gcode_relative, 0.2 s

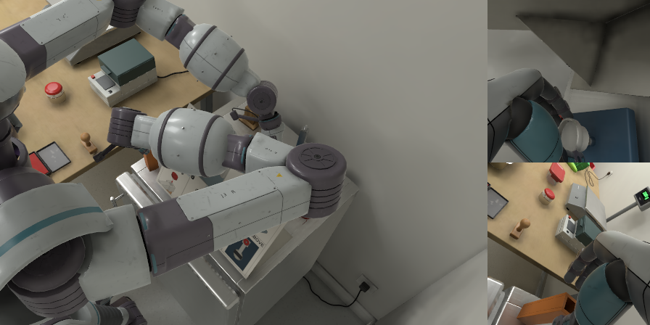R 360 155 160, 29 -6 -95, 18 98 0, 54, tips 22 21 154, 30 95 155, 6 95 154. L 644 -165 88, 32 -23 -92, 60 80 1, 49, tips 23 -24 153, 29 -92 154, 6 -94 154. Base. Camera 67 -531 1150, 40 37 -84, 74 -66 7

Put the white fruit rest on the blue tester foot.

T1 G91 G1 X0.0 Y0.0 Z0.0 A0.0 B0.0 C0.0 S53.5
T2 G91 G1 X1.1 Y1.1 Z-7.3 A-0.5 B-0.5 C0.0 S34.4
